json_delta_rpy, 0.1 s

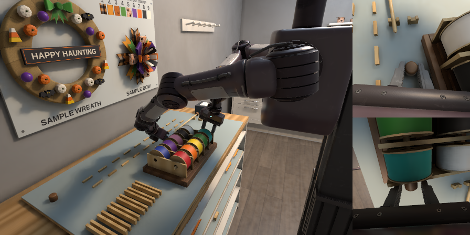R 396 -140 83, 24 -1 -97, 97 0 24, 38. L 590 -73 33, -19 -68 -71, -96 26 0, 24. Base. Camera 72 709 527, 47 -80 -37, -87 -50 -3

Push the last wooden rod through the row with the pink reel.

{"right": {"position": {"x": -1.2, "y": -0.4, "z": 3.6}}, "left": {"position": {"x": -0.4, "y": 0.3, "z": 4.3}, "rotation": {"roll": -0.1, "pitch": 0.3, "yaw": 0.2}, "grip": 0.00}}
